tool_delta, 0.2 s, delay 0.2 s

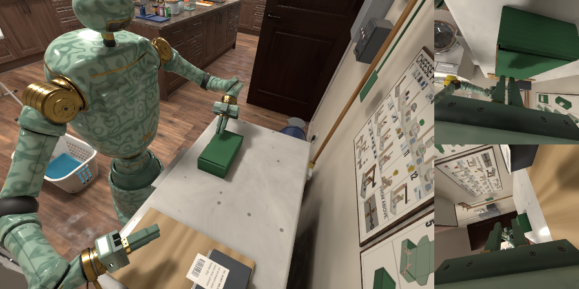R -126 527 207, 83 9 54, -9 100 -1, 22. L 50 554 653, -25 61 -75, 92 -9 -38, 7. Base. Camera 656, 5 70 72, 100 -7 0

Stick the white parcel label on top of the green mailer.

R578519480503503495506 L488556494506516493493 B500500500
